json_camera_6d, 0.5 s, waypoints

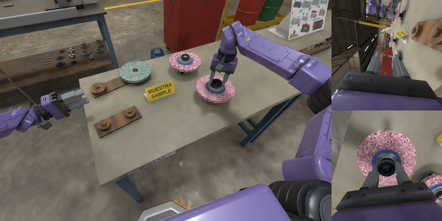R 236 -132 689, 0 61 79, -95 -26 20, 45. L -327 -54 593, 86 -41 31, 0 61 79, 36. Base. Head -17 52. Camera 571, 0 -61 -79
{"right": {"position": [0.236, -0.132, 0.689], "rotation": [-0.325, 0.750, -0.576, -0.946, -0.255, 0.200], "gripper": 0.045}, "left": {"position": [-0.327, -0.054, 0.593], "rotation": [0.517, 0.680, -0.521, 0.000, 0.608, 0.794], "gripper": 0.036}, "base": [0.000, 0.000, 0.000], "head": [-0.295, 0.913]}

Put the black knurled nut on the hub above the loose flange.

{"right": {"position": [0.236, -0.131, 0.691], "rotation": [-0.789, 0.485, -0.378, -0.615, -0.627, 0.479], "gripper": 0.035}, "left": {"position": [-0.327, -0.054, 0.593], "rotation": [0.517, 0.679, -0.521, 0.000, 0.609, 0.793], "gripper": 0.036}, "base": [0.000, 0.000, 0.000], "head": [-0.292, 0.912]}
